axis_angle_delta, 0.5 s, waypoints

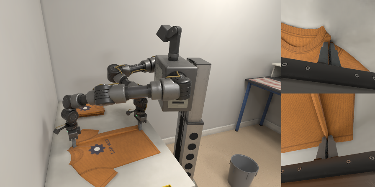R 247 16 15, 0 0 -100, 36 -93 0, 4. L 660 172 14, 0 0 -100, 36 -93 0, 4. Base. Camera 346 1066 730, -9 -92 -39, -100 8 2

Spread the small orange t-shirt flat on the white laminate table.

right position: 0.0 0.0 0.9; rotation: 0.10 0.99 0.03 0.1; gripper: 0.4
left position: 0.0 0.0 0.8; rotation: 0.37 0.93 0.10 0.1; gripper: 0.7
base: 0.0 0.0 0.0
